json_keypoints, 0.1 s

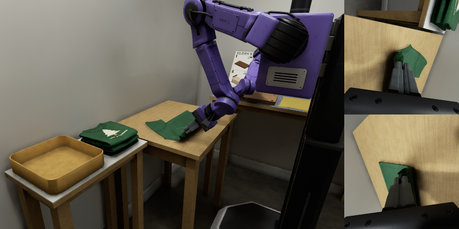R 367 -190 783, 72 0 -70, -70 0 -72, 4. L 367 160 784, 72 0 -70, 70 0 72, 4. Base. Camera 27 920 1149, 46 -82 -34, -87 -50 4
{"right": {"points": [280.8, -190.2, 866.4, 375.2, -189.7, 791.4, 358.6, -189.6, 774.2]}, "left": {"points": [281.3, 159.7, 867.3, 375.7, 159.9, 792.2, 359.1, 160.0, 775.1]}, "base": [0.0, 0.0, 0.000]}

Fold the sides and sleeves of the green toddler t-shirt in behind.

{"right": {"points": [262.4, -191.4, 846.8, 360.2, -191.6, 776.2, 344.3, -191.6, 758.3]}, "left": {"points": [261.8, 158.8, 848.0, 359.4, 159.3, 777.2, 343.4, 159.4, 759.2]}}
